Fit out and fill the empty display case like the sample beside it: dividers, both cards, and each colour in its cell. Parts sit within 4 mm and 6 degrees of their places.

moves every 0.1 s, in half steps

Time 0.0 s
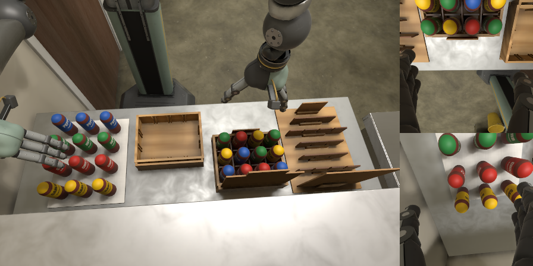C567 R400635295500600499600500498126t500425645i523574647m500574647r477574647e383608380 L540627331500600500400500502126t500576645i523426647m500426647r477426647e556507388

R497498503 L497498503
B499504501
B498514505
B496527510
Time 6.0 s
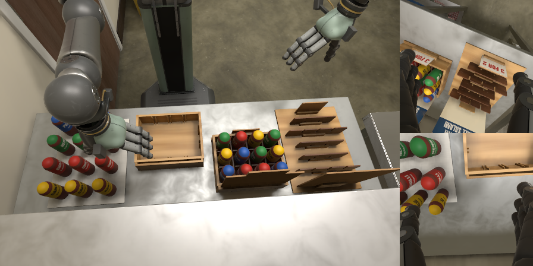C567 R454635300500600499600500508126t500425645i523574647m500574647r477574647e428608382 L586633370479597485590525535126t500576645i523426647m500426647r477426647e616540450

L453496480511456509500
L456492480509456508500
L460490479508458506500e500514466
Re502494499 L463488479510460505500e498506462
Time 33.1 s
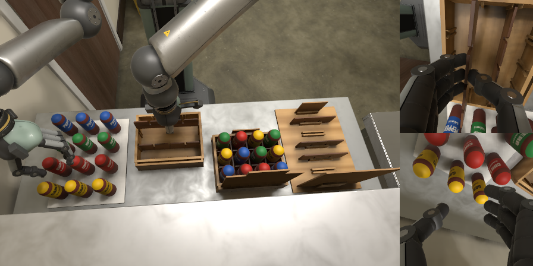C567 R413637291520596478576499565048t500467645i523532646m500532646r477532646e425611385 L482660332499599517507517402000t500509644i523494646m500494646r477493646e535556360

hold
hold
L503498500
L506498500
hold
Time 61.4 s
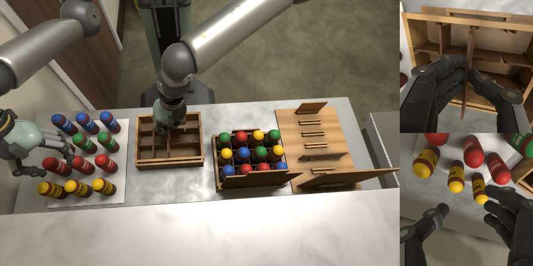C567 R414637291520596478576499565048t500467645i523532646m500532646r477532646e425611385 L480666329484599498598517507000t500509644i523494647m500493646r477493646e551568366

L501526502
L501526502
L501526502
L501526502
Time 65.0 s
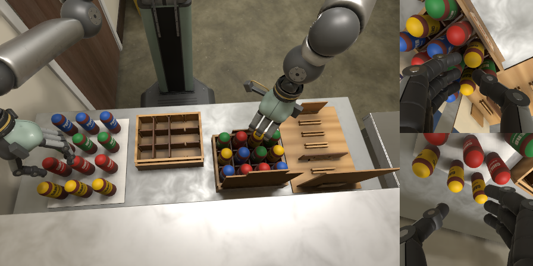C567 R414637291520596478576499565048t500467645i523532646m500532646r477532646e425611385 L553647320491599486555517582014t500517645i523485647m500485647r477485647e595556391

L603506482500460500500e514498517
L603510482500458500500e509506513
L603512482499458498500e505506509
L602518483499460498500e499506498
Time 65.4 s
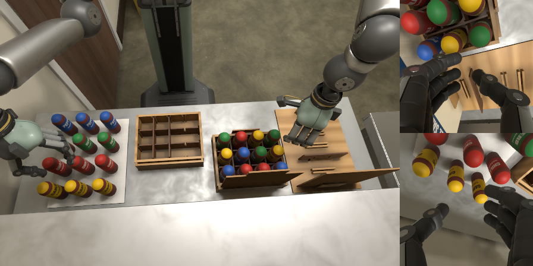C567 R414637290520596478576499565048t500467645i523532646m500532646r477532646e425611385 L576649315495599484528517595014t500517645i523485647m500485647r477485647e598556395

L602522483500460500500
L596526483500460500500
L585530485499464498500
L567536489499476498500
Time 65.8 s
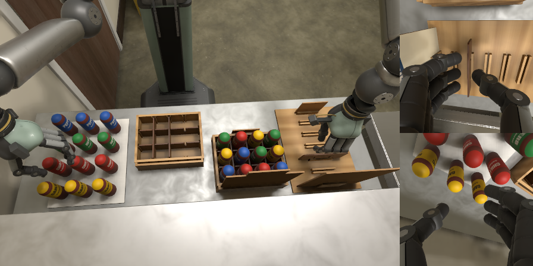C567 R414637291519596478576499565048t500467645i523532646m500532646r477532646e425611385 L595654312499599484502516599014t500517645i523485647m500485647r477485647e596559393

L547538493499488498500
L526534496
L508528501
L500514503
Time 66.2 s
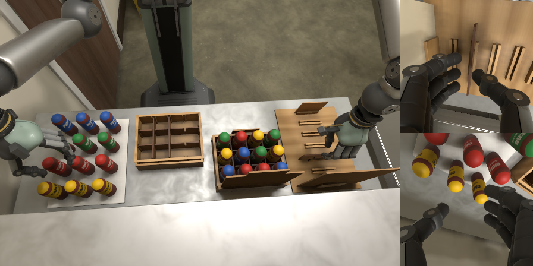C567 R414637290519596478576499565048t500467645i523532646m500532646r477532646e425611385 L605663310501599483494517598014t500517645i523485647m500485647r477485647e592563390

hold
hold
hold
hold
L495498504
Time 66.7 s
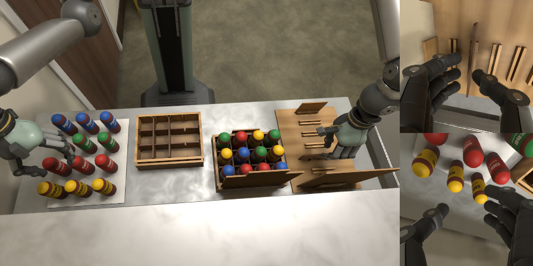C567 R414637291520596478576499565048t500467645i523532646m500532646r477532646e425611385 L605664310501599483494517598014t500517645i523485647m500485647r477485647e592563390

L493496504
hold
hold
hold
L500514503500498500500
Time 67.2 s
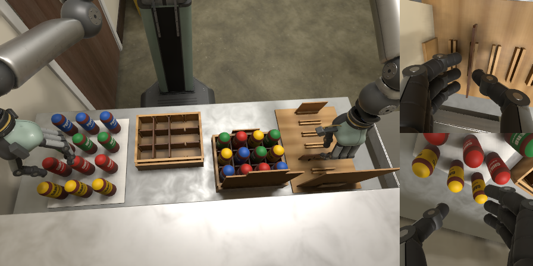C567 R414637291520596478576499565048t500467645i523532646m500532646r477532646e425611385 L604664310501599483494517598014t500517645i523485647m500485647r477485647e592563390

L500532503
L497540503
L496536501
L495530504
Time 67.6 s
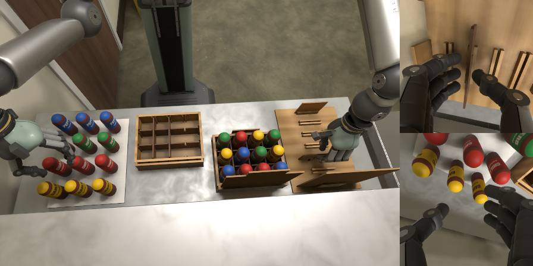C567 R414637290519596478576499565048t500467645i523532646m500532646r477532646e425611385 L605672310501599483493517598014t500517645i523485647m500485647r477485647e588568388

L498522504
hold
L497500503
L497496503
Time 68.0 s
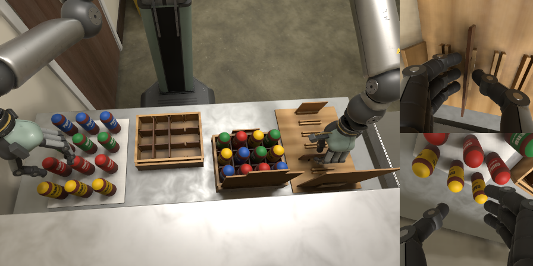C567 R414637291519596478576499565048t500467645i523532646m500532646r477532646e425611385 L605675310501599483493517598014t500517645i523485647m500485647r477485647e586570387

hold
Lt500499500i500503499m500502500r500502500
L497498503t500496500i500506499m500505500r500505500
Lm500505500
Lt500496500i500505500m500506500r500505500
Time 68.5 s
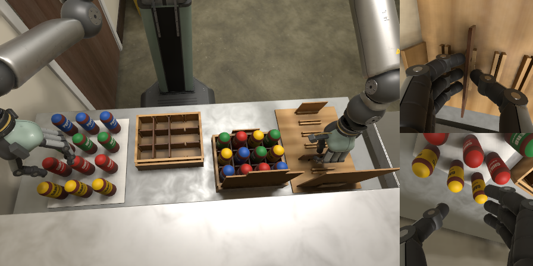C567 R414637291520596478576499565048t500467645i523532646m500532646r477532646e425611385 L605676310501599483493517598007t500514645i523490646m500489647r477489647e586570387

Lt500496500i500504500m500506500r500505500
Lt500496500i500504500m500506500r500505500
Lt500496500i500505500r500505500
Lt500495498i500502499m500503498r500502498
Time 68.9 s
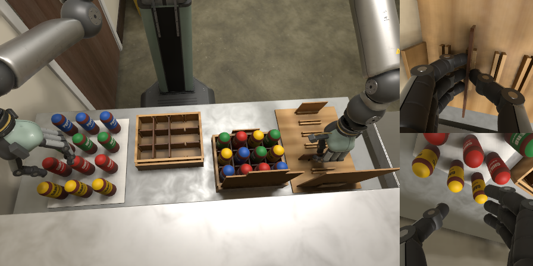C567 R414637291520596478576499565048t500467645i523532646m500532646r477532646e425611385 L605675310501599483493517598001t500512645i523493647m500493648r477493647e586570387

Lt500485493i500506497m500508496r500507496
Lt500477486i500511494m500512493r500512493
Lt500476485i500512494m500513493r500513494
Lt500476486i500513494m500514493r500514494
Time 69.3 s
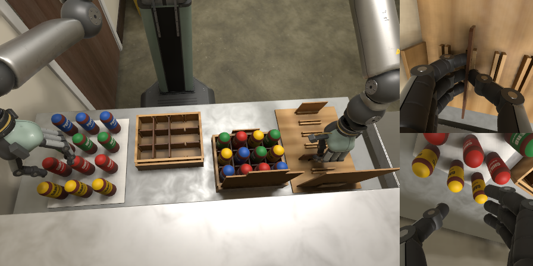C567 R414637291519596478576499565048t500467645i523532646m500532646r477532646e425611385 L605676310501599483493517598000t500509644i523494646m500494646r477494646e586570387

L497494503
L497480503
L497462503
L497442505
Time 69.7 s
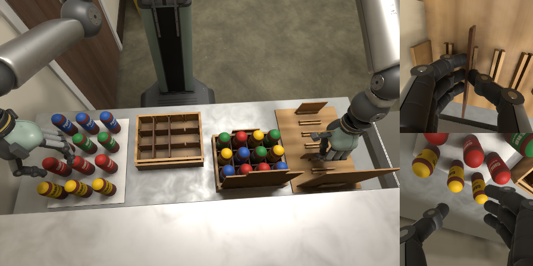C567 R414637290520596479576499565048t500467645i523532646m500532646r477532646e425611385 L605672310501599483493517598000t500509644i523494646m500494646r477494646e588568388

L492430507
L480418507e526456512
L463412509
L445414513500504500500
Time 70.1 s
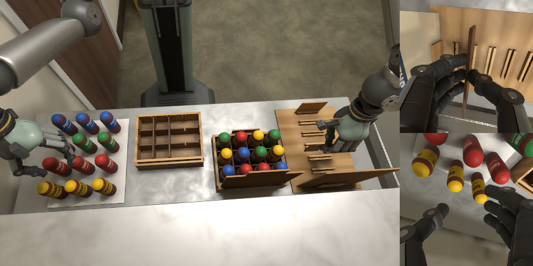C567 R414637291520596478576499565048t500467645i523532646m500532646r477532646e425611385 L599653311501598483493517598000t500509644i523494646m500494646r477494646e596559393

L429420516500510500500
L416432520500526500500
L411444519501542502500
L404456520503552500500
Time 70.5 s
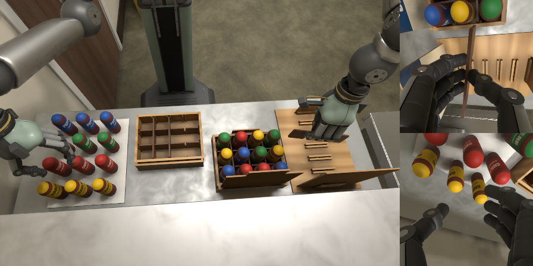C567 R414637291520596478576499565048t500467645i523532646m500532646r477532646e425611385 L582640315497599483516517597000t500509644i523494646m500494646r477494646e600553397

L399464519500554500500e493484485
L397476518500554500500e487486479
L394484518500554500500
L394492518501552502500
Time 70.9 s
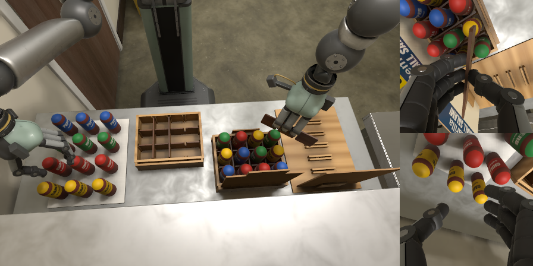C567 R414637291519596478576499565048t500467645i523532646m500532646r477532646e425611385 L559635318491599485554517583000t500509644i523494646m500494646r477494646e598551394

L394498518501552502500
L395504517500552500500
L395510517500554500500e459498456
L395512520500554500500e453484448
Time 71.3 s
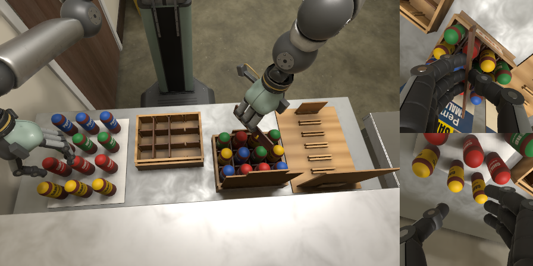C567 R414637290519596478576499565048t500467645i523532646m500532646r477532646e425611385 L536637321486599490582517555000t500509644i523494646m500494646r477494646e591551386

L395512517500552500500
L397518518500552500500
L397522518501552502500
L401530520501546502500
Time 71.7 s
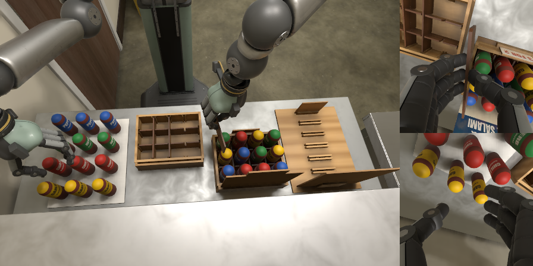C567 R414637291520596478576499565048t500467645i523532646m500532646r477532646e425611385 L514642325483599497597517519000t500509644i523494646m500494646r477494646e580552376

L405538522498538501500
L416544523498520501500
L426550522e444530475
L445552516500500500500
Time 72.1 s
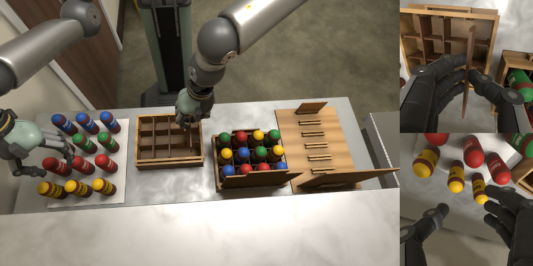C567 R414637291520596478576499565048t500467645i523532646m500532646r477532646e425611385 L496652329483599499598517506000t500509644i523494646m500494646r477494646e567558369

L464548510
L482538507e477534498
L494528505
L500514503
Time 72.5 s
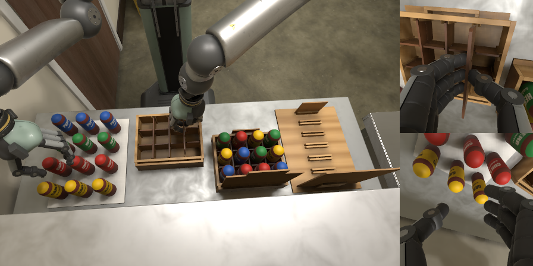C567 R414637290520596478576499565048t500467645i523532646m500532646r477532646e425611385 L492660329483599499598517506000t500509644i523494646m500494646r477494646e562564368

hold
hold
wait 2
L501498502
L503498500
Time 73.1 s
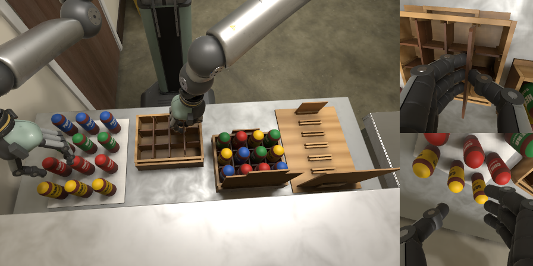C567 R414637291520596479576499565048t500467645i523532646m500532646r477532646e425611385 L493661329483599499598517506000t500509644i523494646m500494646r477494646e562564368

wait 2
Lt500477487i500514493r500514493
hold
L500502503499500498500
L498508504497500497500
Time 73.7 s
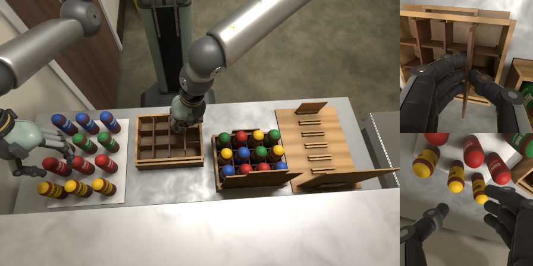C567 R414637291520596478576499565048t500467645i523532646m500532646r477532646e425611385 L493661329484599498598516506000t500509644i523494646m500494646r477494646e562564368

L498512504
L498512504
L501514504
L501520504
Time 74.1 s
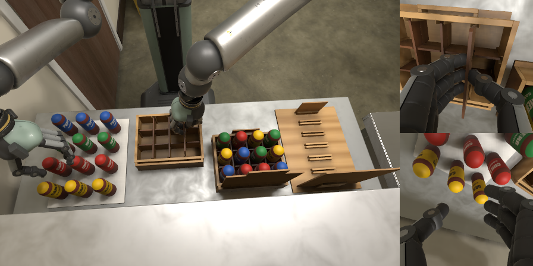C567 R414637291520596478576499565048t500467645i523532646m500532646r477532646e425611385 L493665329484599498599516506000t500509644i523494646m500494646r477494646e561566368

L500524503
L500526503
L501528502
L500528503
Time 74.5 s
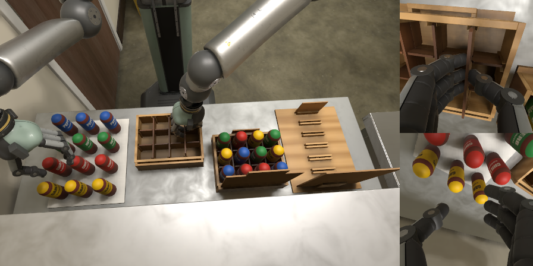C567 R414637291520596478576499565048t500467645i523532646m500532646r477532646e425611385 L493671329484599498599516506000t500509644i523494646m500494646r477494646e560569369

L500524503
L501522502
L501518502
L500516503
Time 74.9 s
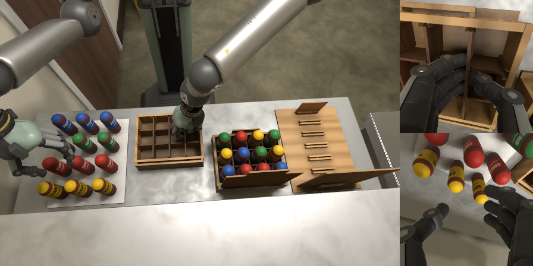C567 R414637291520596478576499565048t500467645i523532646m500532646r477532646e425611385 L493676329484599498599516506000t500509644i523494646m500494646r477494646e558572369

L500508503
L500502503
hold
hold
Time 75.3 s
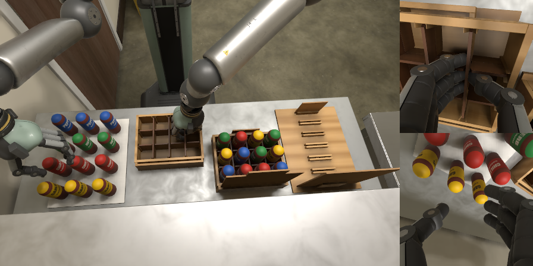C567 R414637291520596478576499565048t500467645i523532646m500532646r477532646e425611385 L493676329484599498599516506000t500509644i523494646m500494646r477494646e558573370

Lt500488494i500507497m500507497r500507497
L501498502t500501500i500501500m500501500r500501500
Li500499500m500499500r500499500
hold
Lt500500499i500499500m500499500r500499500
